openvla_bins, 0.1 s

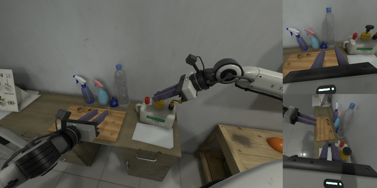R 69 15 471, -70 32 64, 42 -54 73, 14. L -192 89 492, 18 -24 95, 98 6 -17, 43. Base. Head -21 40. Camera 594, 0 -77 -64

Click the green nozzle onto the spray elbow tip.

139 126 128 132 122 133 0 138 126 133 132 132 130 85 128 128 128 128 128
